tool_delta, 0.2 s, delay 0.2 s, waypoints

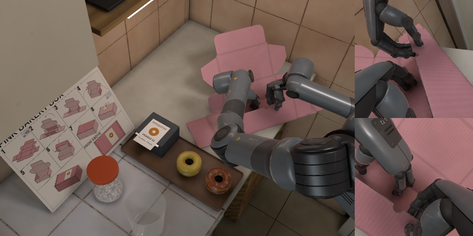R 376 1048 911, 7 96 -27, -34 28 90, 11, tips 16 31 122, 25 58 123, 6 60 123, -14 60 121. L 268 1087 916, 1 100 0, -87 1 -50, 74, tips 17 0 123, 28 -90 124, 6 -91 124, -13 -41 62. Base. Camera 1995, 0 78 63, 100 -1 0

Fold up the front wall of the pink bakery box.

R501507513500500500489t502507498i500499500m500500500r500500500 L500503512500500500497t500497500i500499500m500500501r500501502 B500500500
